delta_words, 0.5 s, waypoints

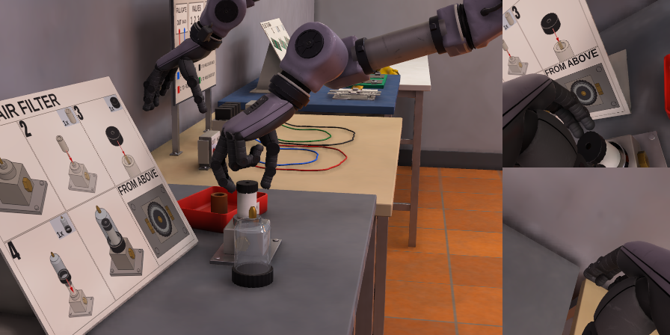R -150 237 1565, 0 100 0, -94 0 34, 96, tips 15 -12 123, 26 105 124, 5 106 125, -16 106 122, -40 102 103. L -5 295 1181, 1 100 0, 98 -1 17, 39, tips 15 -19 125, 23 -74 125, 5 -74 125, -11 -40 66, -27 -38 59. Base. Camera 410, 0 23 97, 100 0 0

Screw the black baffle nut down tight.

R right 0t500500500 L left 2 up 1 ccw 64 close 1t500500500i500501500m500500500r500500499l500500500 B500500500
